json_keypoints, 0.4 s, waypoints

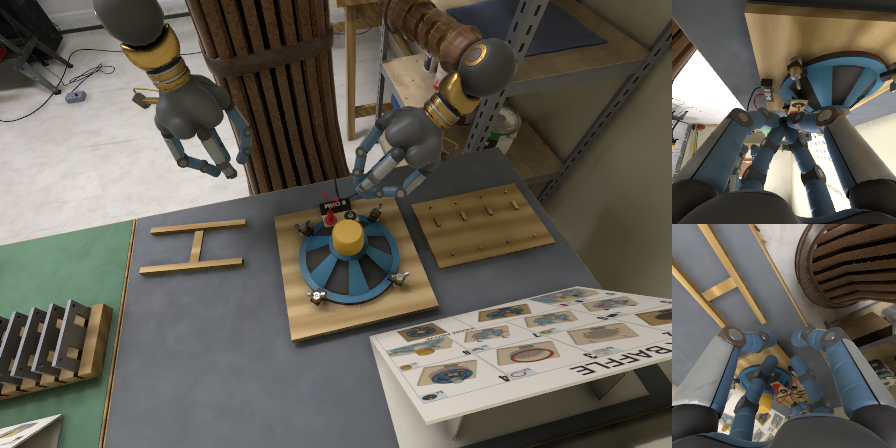R 329 -214 147, 11 13 -99, -7 99 13, 36, tips 0 -28 179, 28 0 179, 0 28 179, -27 0 179. L 481 22 123, -9 -68 -73, 77 42 -48, 4, tips 0 18 177, 18 -2 177, 3 -6 176, -6 3 177. Base. Camera 860 -173 621, -53 18 -83, 39 92 -4
{"right": {"points": [315.6, -230.1, 265.6, 330.6, -241.6, 143.9, 326.5, -186.5, 151.0], "thumb": [0.0, -27.5, 178.9], "index": [27.6, -0.1, 179.1], "middle": [0.0, 27.8, 179.0], "ring": [-27.4, 0.1, 179.0]}, "left": {"points": [491.3, 103.0, 210.8, 490.1, 26.9, 117.2, 471.5, 16.6, 128.9], "thumb": [0.0, 17.6, 177.5], "index": [18.5, -1.6, 177.4], "middle": [2.6, -6.3, 176.1], "ring": [-5.9, 3.1, 177.1]}, "base": [0.0, 0.0, 0.000]}

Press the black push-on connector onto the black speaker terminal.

{"right": {"points": [315.6, -230.5, 265.5, 330.6, -242.0, 143.8, 326.6, -186.8, 150.9], "thumb": [0.0, -27.6, 178.9], "index": [27.7, -0.1, 179.0], "middle": [0.0, 28.0, 179.0], "ring": [-27.5, 0.1, 178.9]}, "left": {"points": [480.4, 110.6, 206.9, 477.8, 33.0, 114.9, 462.5, 24.6, 124.7], "thumb": [0.0, 11.9, 175.0], "index": [11.5, 2.4, 174.4], "middle": [0.2, 0.3, 172.6], "ring": [2.3, 0.4, 172.4]}, "base": [0.1, 0.1, 0.000]}
